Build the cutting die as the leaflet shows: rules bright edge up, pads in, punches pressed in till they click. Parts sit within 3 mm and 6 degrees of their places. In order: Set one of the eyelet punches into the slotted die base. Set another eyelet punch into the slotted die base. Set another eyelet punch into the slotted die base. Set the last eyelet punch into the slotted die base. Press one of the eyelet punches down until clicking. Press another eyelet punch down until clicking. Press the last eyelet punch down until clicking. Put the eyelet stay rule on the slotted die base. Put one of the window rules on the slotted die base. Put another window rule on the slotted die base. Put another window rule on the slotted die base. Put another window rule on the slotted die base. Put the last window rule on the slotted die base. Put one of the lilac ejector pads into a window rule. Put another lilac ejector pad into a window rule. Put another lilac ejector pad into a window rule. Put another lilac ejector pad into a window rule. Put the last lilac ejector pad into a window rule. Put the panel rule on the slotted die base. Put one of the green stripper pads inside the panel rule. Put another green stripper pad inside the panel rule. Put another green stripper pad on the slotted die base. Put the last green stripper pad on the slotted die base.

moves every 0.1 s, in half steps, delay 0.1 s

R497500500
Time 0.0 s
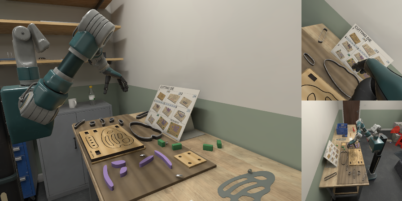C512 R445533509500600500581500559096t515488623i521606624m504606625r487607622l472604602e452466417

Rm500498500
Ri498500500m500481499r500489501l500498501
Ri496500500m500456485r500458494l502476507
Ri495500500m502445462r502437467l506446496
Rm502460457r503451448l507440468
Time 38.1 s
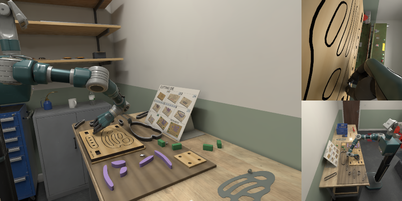C512 R412591507424564515481500402000t515536624i516558625m507544567r490540559l479540554e435511461

Rm500500497r500501498l500501498
R499494501t501510497i501491497r500501498l500501498
R499466501t501509497i501492497m500501498
R499442501497494497500t501508498i501493498r499501499l500501499
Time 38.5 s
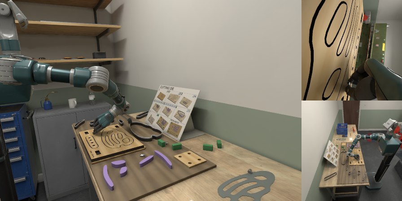C512 R412590507424564515481500402000t515536624i516558625m507544564r490541557l478541552e436510460

R501438504495476489500t501507498i501494498r499502500
R504450507492458480500r500501500
R505470509491448473500t501506498m500500501l501500501
R507488507494444470500i501494498r500500501l501499501e482460563
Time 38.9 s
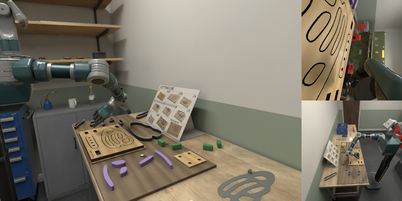C512 R413579507430572497501498400001t515536624i516558625m507545563r490543556l478542551e435500467

R505496506497442470500
R507496504500442470500i501495498m500500501
R504496504502442470500
R503496503507442469500r500499501l500500501
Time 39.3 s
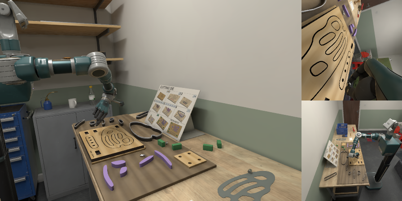C512 R416578507454584471541492409001t516536624i516558625m507545565r490543557l479541552e431492477

R501496501511442471500
R501498499512442472500t500505499e485460519
R500498497514442474500m500499501
R497498494516442476500e500486494
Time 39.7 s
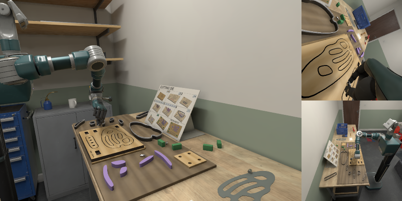C512 R418578507487593466574486434001t515536624i516558625m507545565r490542558l478541553e428484481

R495498491519440479500e515508472
R496500487520440481500e524526455
R495500486523440481500e529538443
R492500486526440484500e526528440
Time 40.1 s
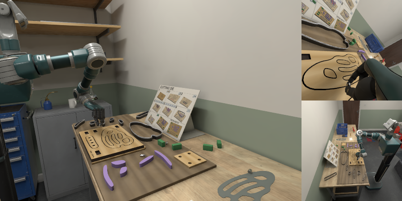C512 R419578505514597480593481469000t515536624i516558625m507544566r490542558l478541553e433488473

R491500484527438488500e522518433
R489500483529438490500e524522414
R488500481529438492500e526528385
R488502481528438495500e517532360
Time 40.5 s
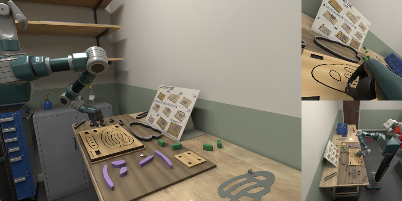C512 R418578503524597509597475508000t515536624i516558625m507544566r490542558l478541553e438493455

R488502478527442499500e504522340
R487502480525444501500e486524316
R486500483524444502500
R488502481524444505500
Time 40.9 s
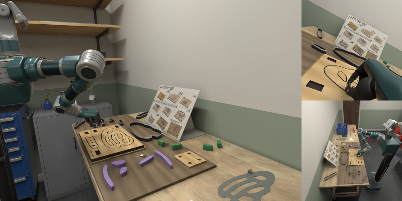C512 R415578500514592536586471542000t515536624i516558625m507544566r490542558l478541553e435498419

R489504480525444506500e411516309
R489502480525442509500e403512341
R489502483521444511500e412518383
R493504484514458509500t501506498i500495499
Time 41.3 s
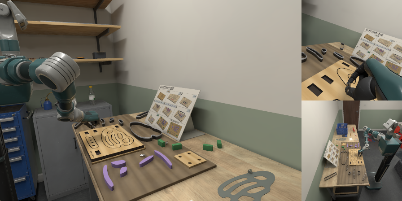C512 R411577497490584554565464567000t515536624i516558625m507544566r490542558l478541553e418501388

R496504490510472507500
R497502494505478506500e464524468
R497502494501486504500e466528472
R499502496500494503500e471526478
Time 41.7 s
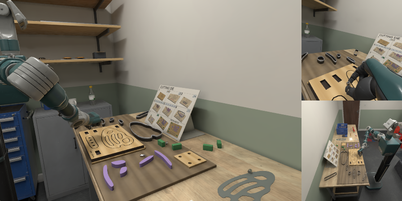C512 R410578495475580555552462577000t516536624i516559626m507544566r490542558l478541553e412505381

R497500500e483516488
hold
hold
hold
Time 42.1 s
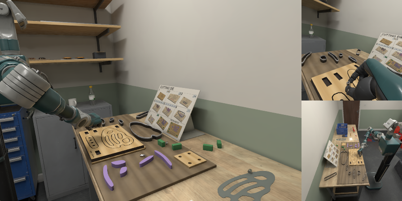C512 R410578494473579555550463578000t516536624i516559626m507544566r490542558l478541553e408508378

hold
hold
hold
R489498502504512502500
R483498499507526504500
